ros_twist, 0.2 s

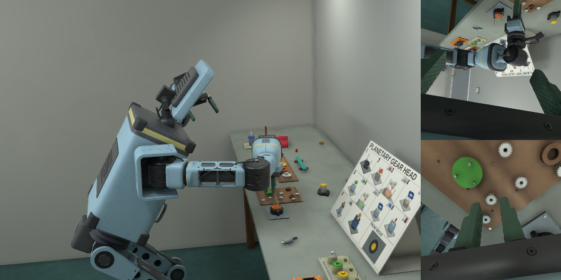R 529 -81 847, 0 1 -100, 76 -65 -1, 24. L 325 152 1154, 29 -73 -62, 95 29 12, 110. Base. Camera -54 -1865 1645, 18 94 -29, 97 -22 -8

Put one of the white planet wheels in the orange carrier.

right_twist: {linear: {x: -0.003, y: -0.004, z: -0.047}, angular: {x: 0.00, y: 0.00, z: 0.02}}
right_gripper: {position: 0.024}
left_twist: {linear: {x: 0.000, y: 0.000, z: 0.000}, angular: {x: 0.00, y: 0.00, z: 0.00}}
left_gripper: {position: 0.110}
cmd_vel: {linear: {x: 0.000, y: 0.000}, angular: {z: 0.00}}
